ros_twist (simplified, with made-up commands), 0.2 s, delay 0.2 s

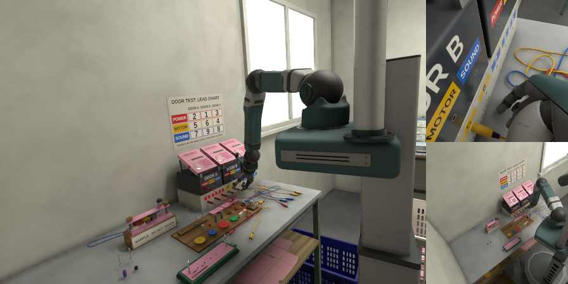R 537 -288 46, 61 31 -73, -18 -84 -50, 42, tips 16 9 120, 15 87 122, 7 44 74. Camera -76 733 527, 58 -79 -18, -81 -57 -10

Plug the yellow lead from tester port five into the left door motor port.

twist: {linear: {x: -0.133, y: 0.036, z: 0.017}, angular: {x: -0.29, y: 0.01, z: 0.31}}
gripper: {position: 0.047}
thumb: {thumb_x: -0.005, thumb_y: -0.004, thumb_z: -0.001}
index: {index_x: 0.000, index_y: 0.000, index_z: 0.000}
middle: {middle_x: 0.000, middle_y: 0.000, middle_z: 0.000}
